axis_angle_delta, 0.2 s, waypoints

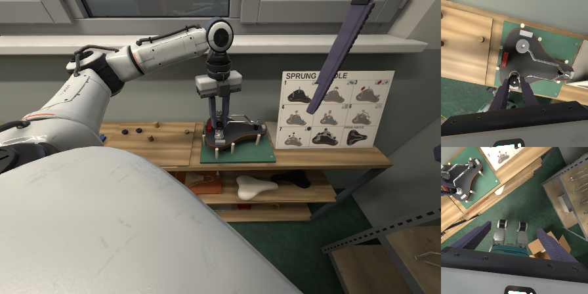R 372 10 353, 0 0 -100, 0 -100 0, 128. L 450 347 139, 0 0 -100, 89 -45 0, 30. Base. Camera 130 53 468, 51 46 -73, 67 -75 0

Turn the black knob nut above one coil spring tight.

left position: 0.0 0.0 0.0; gripper: 0.0
